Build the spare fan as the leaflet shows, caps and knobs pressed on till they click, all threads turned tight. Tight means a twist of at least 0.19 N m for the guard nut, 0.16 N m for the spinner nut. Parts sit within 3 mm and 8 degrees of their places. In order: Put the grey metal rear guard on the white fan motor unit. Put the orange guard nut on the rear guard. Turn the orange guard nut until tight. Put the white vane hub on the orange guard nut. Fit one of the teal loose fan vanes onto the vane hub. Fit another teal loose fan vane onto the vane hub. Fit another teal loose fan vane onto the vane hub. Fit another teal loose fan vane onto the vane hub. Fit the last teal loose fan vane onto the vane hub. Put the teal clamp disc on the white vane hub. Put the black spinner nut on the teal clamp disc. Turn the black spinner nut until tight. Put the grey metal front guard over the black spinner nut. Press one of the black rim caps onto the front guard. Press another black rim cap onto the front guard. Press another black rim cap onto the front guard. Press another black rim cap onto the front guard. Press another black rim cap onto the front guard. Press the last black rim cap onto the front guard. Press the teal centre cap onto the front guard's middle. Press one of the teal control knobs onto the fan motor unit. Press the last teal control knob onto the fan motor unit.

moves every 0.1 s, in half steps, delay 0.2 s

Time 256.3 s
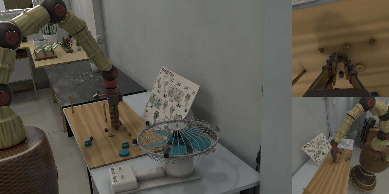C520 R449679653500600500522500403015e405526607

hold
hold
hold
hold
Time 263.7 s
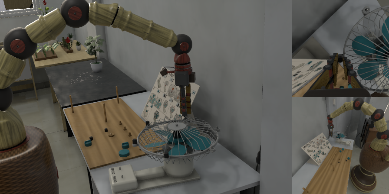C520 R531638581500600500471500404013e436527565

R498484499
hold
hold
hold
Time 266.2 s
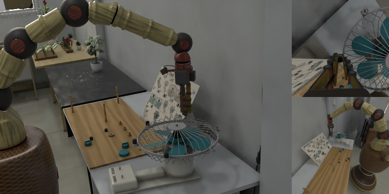C520 R532636581500600500471500404013e435526565

hold
R496496501
hold
hold
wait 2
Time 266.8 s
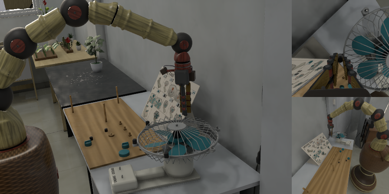C520 R531636581500600500471500404013e435526565

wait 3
R496498499
R496500499
R496504499
R498506499
R498508499
R498504499
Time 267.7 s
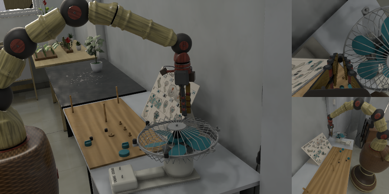C520 R531637581500600500471500404013e435526565

hold
hold
hold
hold
hold
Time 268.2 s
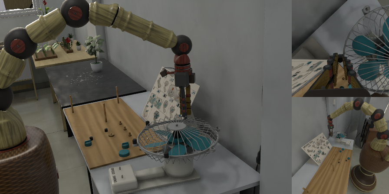C520 R531639581500600500471500404013e435526565

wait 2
R498498499
R498502499
R495508497
R495510497
R495510497
R495512495
R493516496
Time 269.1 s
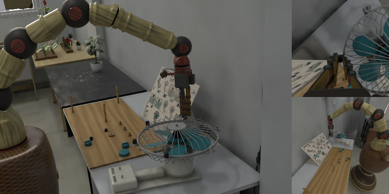C520 R531640581501600500471500404013e435527565

R493522496
R492526494
R492530494
R490534492
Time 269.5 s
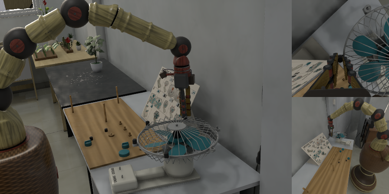C520 R531640581501600500471501404013e435527565

R490540492
R499498498500500500500
R498498499499500502500
hold
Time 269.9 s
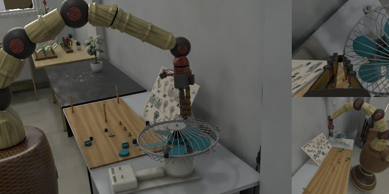C520 R531640581502600501471501404013e436527565

R497498497
hold
hold
R495496497499500502500
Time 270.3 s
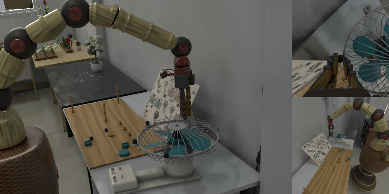C520 R531640581501600500471501404013e435527565

R495494497
hold
hold
R495494497500500500510
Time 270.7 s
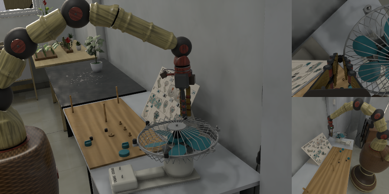C520 R531640581500600500471500404013e435527565

R495494497501500502508
hold
hold
hold
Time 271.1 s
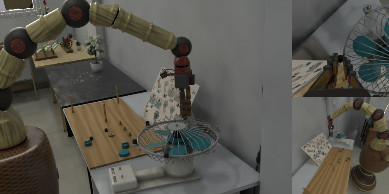C520 R531640581500600501471501404013e435527565

hold
hold
hold
hold
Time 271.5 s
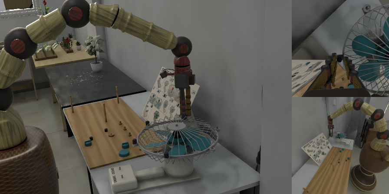C520 R531640581500600500471500404022e436527565

hold
hold
R496476499
R492456500499502498500
